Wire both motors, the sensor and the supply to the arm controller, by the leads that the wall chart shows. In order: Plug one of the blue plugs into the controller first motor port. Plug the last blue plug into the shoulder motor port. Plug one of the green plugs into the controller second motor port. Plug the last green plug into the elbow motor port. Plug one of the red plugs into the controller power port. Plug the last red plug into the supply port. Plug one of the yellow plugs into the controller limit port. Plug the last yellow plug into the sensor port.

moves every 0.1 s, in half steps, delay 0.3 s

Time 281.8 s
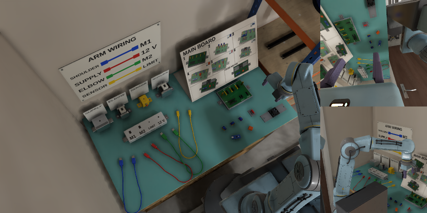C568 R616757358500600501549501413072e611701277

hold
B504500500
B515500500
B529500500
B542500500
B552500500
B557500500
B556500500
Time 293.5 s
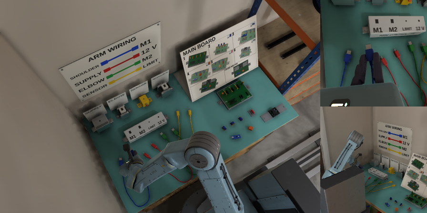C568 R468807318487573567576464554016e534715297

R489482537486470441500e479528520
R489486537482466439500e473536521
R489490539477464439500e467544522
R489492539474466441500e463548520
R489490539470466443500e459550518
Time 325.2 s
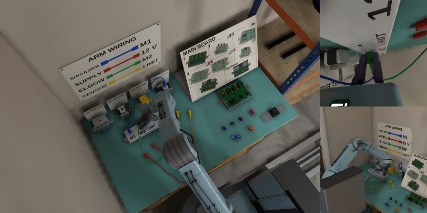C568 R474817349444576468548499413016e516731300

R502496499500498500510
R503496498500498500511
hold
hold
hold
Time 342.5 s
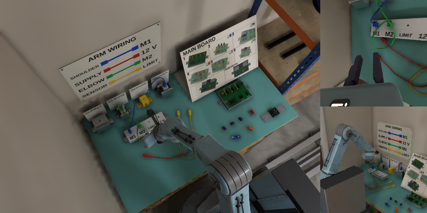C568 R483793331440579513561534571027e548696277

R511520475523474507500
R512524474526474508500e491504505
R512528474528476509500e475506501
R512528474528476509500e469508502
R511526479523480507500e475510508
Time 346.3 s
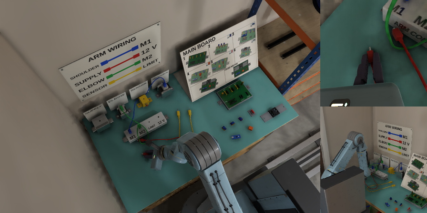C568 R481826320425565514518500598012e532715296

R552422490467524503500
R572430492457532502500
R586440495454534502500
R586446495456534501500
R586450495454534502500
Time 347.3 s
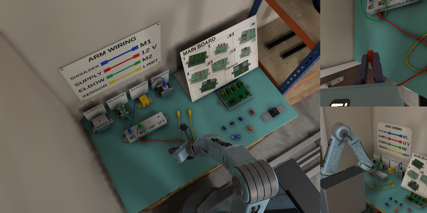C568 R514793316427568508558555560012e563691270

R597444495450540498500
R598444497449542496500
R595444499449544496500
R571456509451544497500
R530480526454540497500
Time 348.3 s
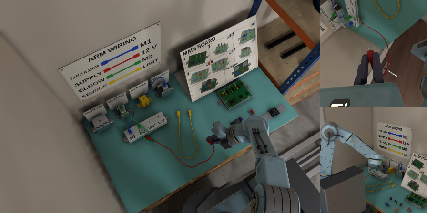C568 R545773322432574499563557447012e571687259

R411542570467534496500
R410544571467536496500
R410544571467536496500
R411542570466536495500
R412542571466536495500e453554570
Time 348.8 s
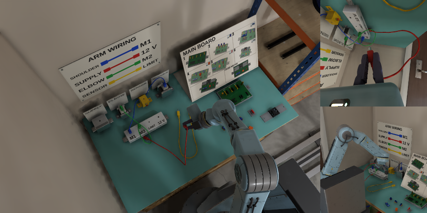C568 R521785342434575496541531414012e563696281

R422544564472532496500
R436548553476528496500
R453556538482520497500
R476560519493510500500
R492550507498504501500
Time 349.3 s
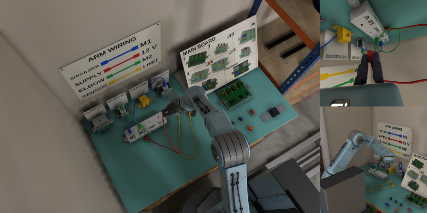C568 R500797359436577494513502401012e550710299

R498538501500502500500
R500522500
hold
hold
hold
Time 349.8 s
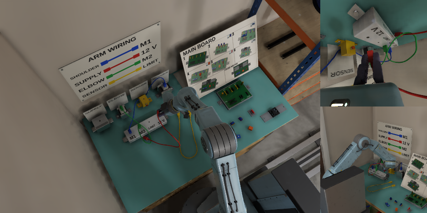C568 R496808362436577494508499400012e547717305

hold
hold
hold
hold
hold
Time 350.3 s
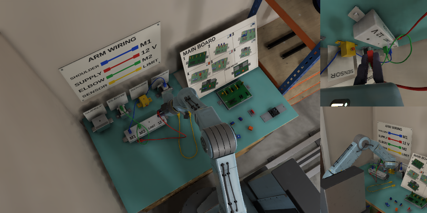C568 R496809362436577494508499400012e547717305

hold
hold
hold
hold
hold
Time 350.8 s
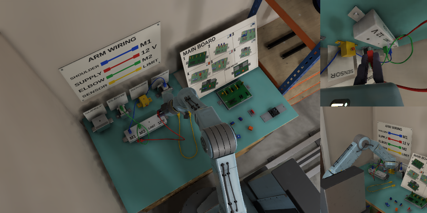C568 R496809362436577494508499400012e547717305

hold
hold
hold
hold
hold
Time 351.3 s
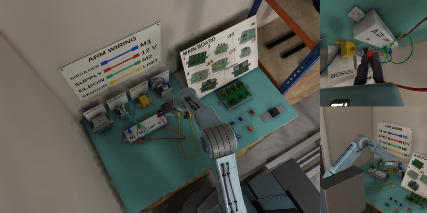C568 R496809362436577494508499400012e547717305

hold
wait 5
R499482498
R499458498
R500426496
R500404493e516456457
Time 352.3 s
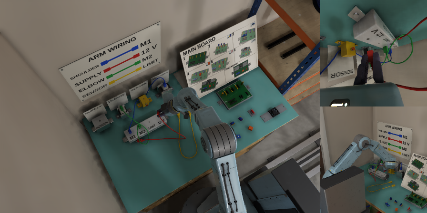C568 R496809362436577494508499400012e547717305

R501390490499500498500e519454454
R504382491500500496500
R503380489
R502382487500498496500
R502380487500498496500
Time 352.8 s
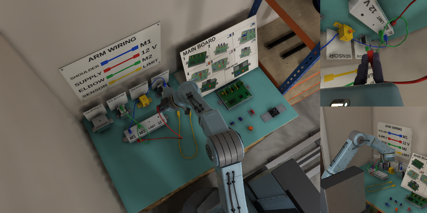C568 R497784360437577494507499400012e550705293

R502378487500500493500
R502380487500500493500
R502378487501500495500e514488480
R502380487500500496500e513494490
R504380488500500496500e504498500
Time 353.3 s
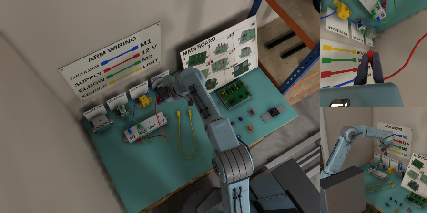C568 R497751356441580495507499400012e551698282

R504384484500498493500e499500503
R510394473500498488500e498502504
R523422453502498480500e500492481
R537448429505496469500e506478452
R548470406507492461500
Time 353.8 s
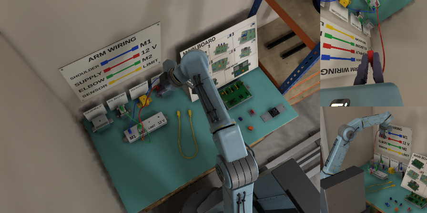C568 R499718351446584495508499400012e553697280

R556484396506492456500
R560490394505492455500
R557490400504492456500
R543494425503494466500
R528498450502496476500
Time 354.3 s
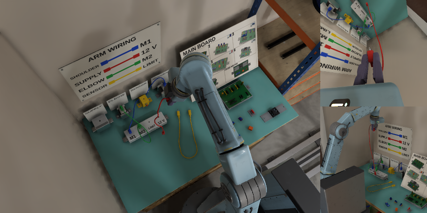C568 R509707332471596498511501401012e555690265

R513500476
hold
hold
R500502500
hold
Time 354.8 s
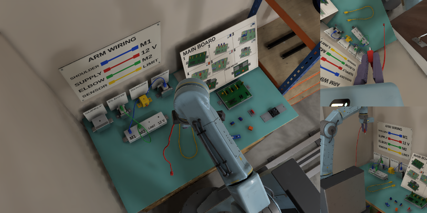C568 R519706314498600500516500401012e559686250

hold
hold
hold
hold
hold
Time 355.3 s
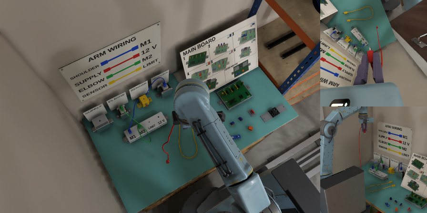C568 R519706314498600500516500401012e560686250

hold
hold
hold
hold
hold
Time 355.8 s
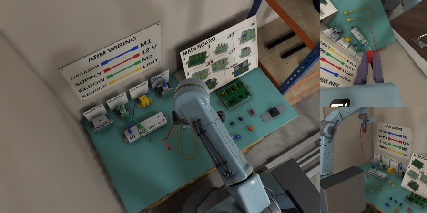C568 R519706314498600500516500401012e560686250

hold
hold
hold
hold
hold
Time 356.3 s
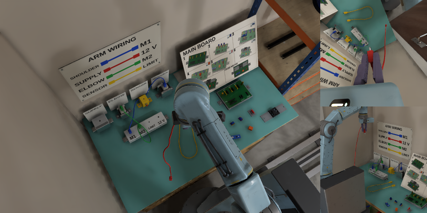C568 R519706314498600500516500401012e560686250

hold
hold
hold
hold
hold
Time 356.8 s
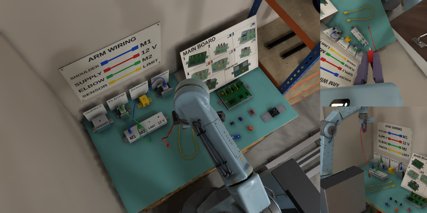C568 R519706314498600500516500401012e560686250

hold
hold
hold
hold
hold
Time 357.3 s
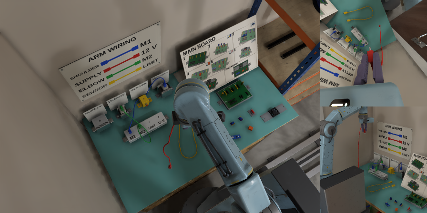C568 R519706314498600500516500401012e560686250

hold
hold
hold
hold
hold
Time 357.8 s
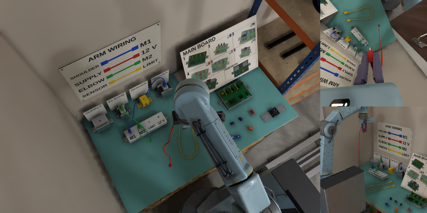C568 R519706314498600500516500401012e560686250

hold
hold
hold
hold
hold
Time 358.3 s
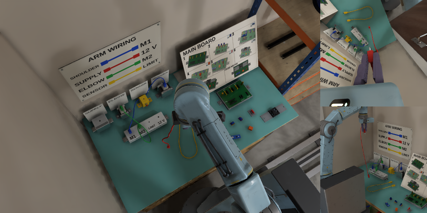C568 R519706314498600500516500401012e560686250

hold
hold
hold
hold
hold
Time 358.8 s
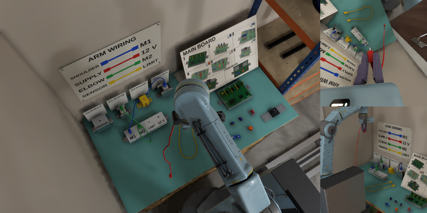C568 R519706314498600500516500401012e560686250

hold
hold
hold
hold
hold
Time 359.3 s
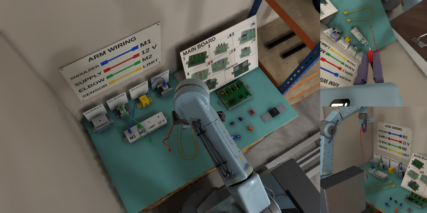C568 R519706314498600500516500401012e560686250

hold
hold
hold
hold
hold
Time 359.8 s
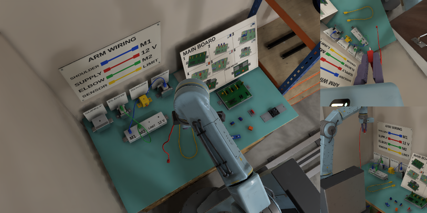C568 R519706314498600500516500401012e560686250

hold
hold
hold
hold
hold
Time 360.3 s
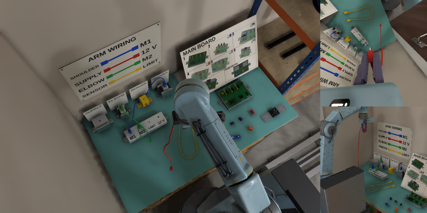C568 R519706314498600500516500401012e560686250

hold
hold
hold
hold
hold
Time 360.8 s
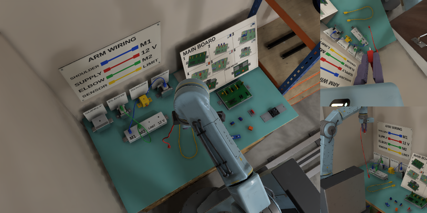C568 R519706314498600500516500401012e560686250

hold
hold
hold
hold
hold
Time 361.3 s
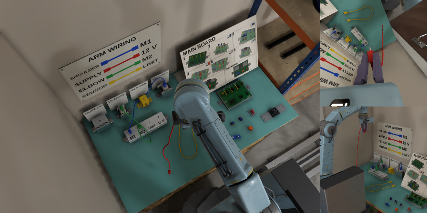C568 R519706314498600500516500401012e560686250

hold
hold
hold
hold
hold
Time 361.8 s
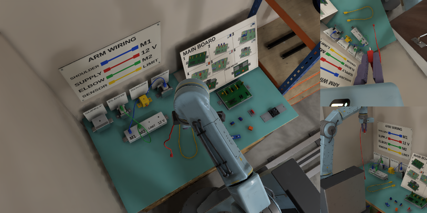C568 R519706314498600500516500401012e560686250

hold
R496516500498490504500
R488538500494480506500
R479564501493468511500
R471586499490456518500
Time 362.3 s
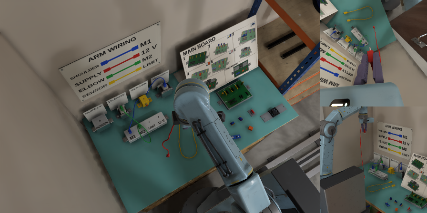C568 R519706314498600500517500401012e560686250

R472596500490452522500
R480602502490452522500
R504598507492466519500
R530596510495480515500
R552590513496490512500
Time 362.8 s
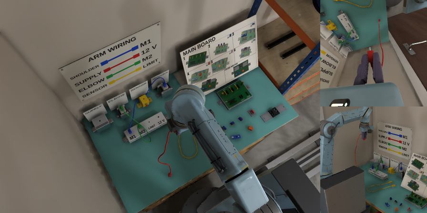C568 R513728314486598488551497414012e560686251

R565590515495496508500
R569586517494500506500
R570586516494500506500e513504529
R569586517497500507500
R570588519497502507500
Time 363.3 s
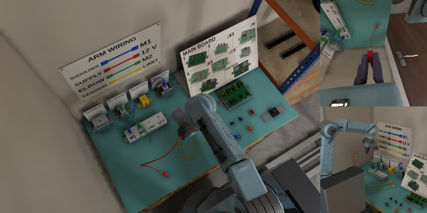C568 R524753318477595480563499423012e562686254

R553582522497506507500
R531572528497512507500
R491560543500524507500
R451546555502536508500
R425538562502544511500
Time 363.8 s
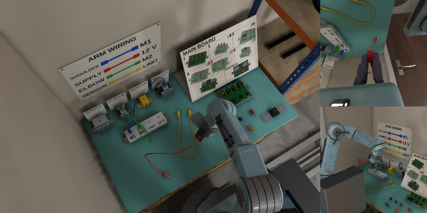C568 R541777324471593478561500421012e563690267

R415532565501550513500e480524545
R410530568500550516500e480526545
R409528566499550517500e474528546
R406530568497550518500e470530546
R407530567496548521500e470534546
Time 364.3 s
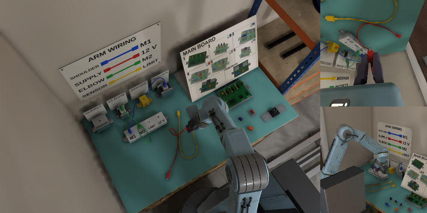C568 R527788338457590490531504405012e559695278

R413534564496544521500e471538548
R424536555495538519500e476538545
R448544538497528514500e484536543
R468550521498516508500
R485540509499508505500
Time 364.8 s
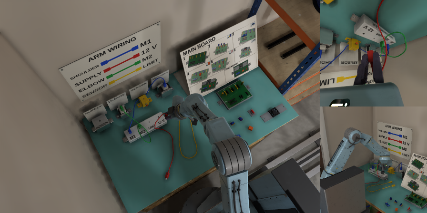C568 R502798358441580511484501401012e550706294

R492528502
R497514499
hold
R500500500
hold
